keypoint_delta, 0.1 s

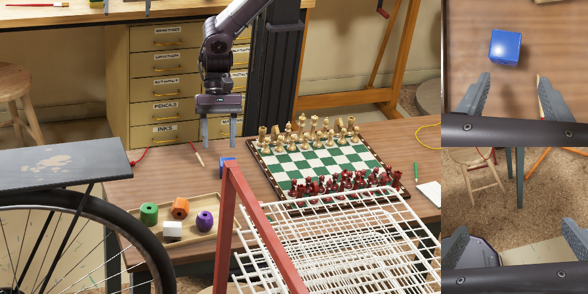R -220 902 2048, 6 67 -74, -99 -3 -11, 110. L 63 1003 1518, 8 85 -51, -99 -1 -16, 56. Camera 1062, 4 56 83, 100 -7 0

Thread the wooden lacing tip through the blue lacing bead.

R500500500 L470493500510511513507510528
